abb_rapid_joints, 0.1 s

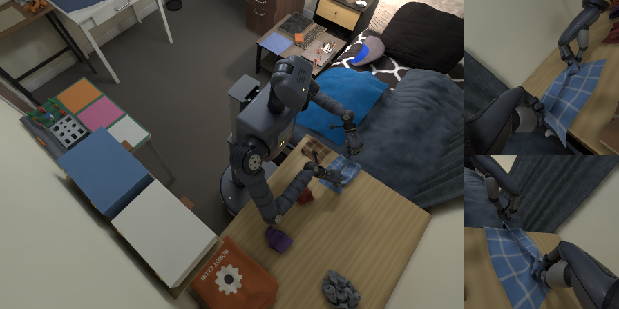R joints 37 13 -86 104 -13 -64 66, 422 130 16, 29 18 -94, 80 49 34, 0, tips 14 45 123, 22 51 126, 5 50 126, -13 47 122, -28 49 110. L joints -25 40 12 112 78 -43 -47, 417 317 17, 28 -19 -94, -77 54 -34, 0, tips 16 -56 119, 21 -62 128, 5 -43 120, -12 -48 122, -27 -49 109. Torso joints 720. Base. Camera 301 -566 1310, -29 33 -90, 79 62 -3
T_ROB_R: MoveAbsJ [36.5,13.0,-85.7,104.4,-12.8,-64.1,66.5], vmax, fine, tool0;
T_ROB_R: g_MoveTo 0.0;
T_ROB_R: Set_thumb [13.5,45.4,123.3];
T_ROB_R: Set_index [21.9,51.2,125.9];
T_ROB_R: Set_middle [4.7,50.2,125.5];
T_ROB_R: Set_ring [-12.8,47.2,121.6];
T_ROB_R: Set_little [-28.0,49.3,109.5];
T_ROB_L: MoveAbsJ [-25.0,39.5,11.8,112.1,77.8,-42.7,-46.6], vmax, fine, tool0;
T_ROB_L: g_MoveTo 0.0;
T_ROB_L: Set_thumb [16.5,-56.2,119.1];
T_ROB_L: Set_index [20.5,-61.7,127.6];
T_ROB_L: Set_middle [5.0,-43.5,120.2];
T_ROB_L: Set_ring [-12.4,-47.6,121.9];
T_ROB_L: Set_little [-27.4,-49.4,109.0];
Set_torso [720.3];
Set_base [0.0,0.0,0.0];

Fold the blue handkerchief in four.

T_ROB_R: MoveAbsJ [36.3,13.0,-85.7,104.7,-12.9,-64.3,66.5], vmax, fine, tool0;
T_ROB_R: Set_thumb [19.3,75.0,107.2];
T_ROB_R: Set_index [18.1,29.6,115.2];
T_ROB_R: Set_middle [4.9,39.9,120.1];
T_ROB_R: Set_ring [-12.8,47.5,121.6];
T_ROB_R: Set_little [-27.8,49.9,109.5];
T_ROB_L: MoveAbsJ [-25.4,39.6,12.1,112.3,78.0,-42.7,-46.6], vmax, fine, tool0;
T_ROB_L: Set_thumb [18.8,-72.9,108.9];
T_ROB_L: Set_index [19.6,-34.5,116.7];
T_ROB_L: Set_middle [4.6,-44.8,121.2];
T_ROB_L: Set_little [-27.3,-49.4,109.0];
